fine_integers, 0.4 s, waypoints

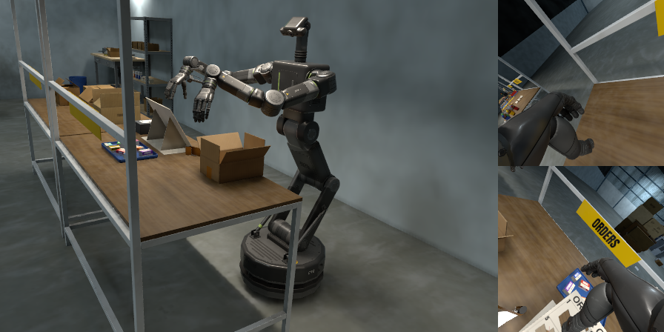R 500 -431 1113, 8 3 -100, 94 34 8, 96, tips 15 -12 123, 22 104 125, 4 106 125, -13 107 122, -28 103 103. L 641 95 1110, 10 9 -99, -72 -68 -14, 50, tips 15 -14 124, 21 -79 126, 4 -79 125, -13 -80 122, -28 -82 109. Base. Camera 1457 1629 1491, -55 -77 -32, -82 57 5
49995,-43121,111277,17686,25332,1045,9600,1537,-1175,12287,2157,10410,12480,378,10593,12524,-1252,10705,12170,-2797,10308,10297,64143,9469,110972,-27665,11991,-822,5015,1529,-1411,12413,2102,-7919,12551,398,-7935,12517,-1253,-8005,12174,-2776,-8200,10918,0,0,0

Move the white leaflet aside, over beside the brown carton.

49949,-42858,111400,17687,25334,1050,9577,1536,-1246,12288,2162,10573,12419,380,10605,12520,-1275,10725,12123,-2777,10378,10245,64086,9725,110976,-27683,11998,-842,5044,1541,-1383,12414,2099,-7841,12542,402,-7968,12519,-1255,-7986,12171,-2788,-8157,10967,587,-1351,-430
